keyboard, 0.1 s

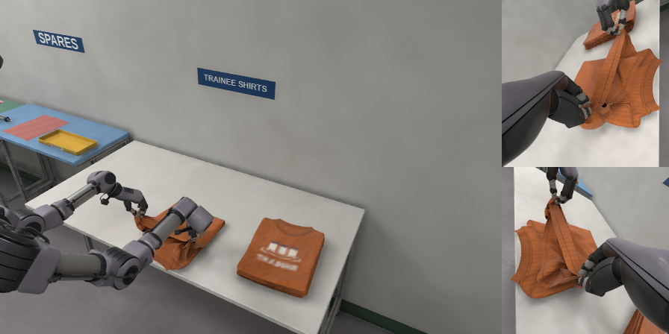R -207 984 1034, -3 100 7, -32 -8 94, 0, tips 15 41 123, 21 56 125, 5 57 125, -11 51 122, -29 52 110. L -455 984 1169, 8 100 2, -95 8 -29, 0, tips 16 -47 121, 22 -59 126, 5 -57 126, -11 -50 122, -29 -52 109. Base. Camera 1900, 1 53 85, 100 -2 0

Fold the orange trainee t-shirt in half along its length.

B 15 0 0.0
